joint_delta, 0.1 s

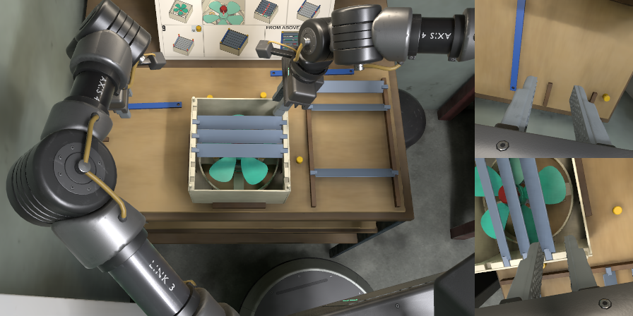R joints 118 0 -116 83 -46 34 -69, 535 64 178, -5 31 -95, 96 -25 -14, 24. L joints 127 28 -139 76 -68 38 -152, 605 368 197, 0 0 -100, -97 24 0, 37. Torso joints 724. Base. Camera 168 260 1045, 30 -9 -95, -25 -97 1

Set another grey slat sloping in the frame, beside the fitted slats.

R503580488558510473465507 L500500500500500500500499 B500500500
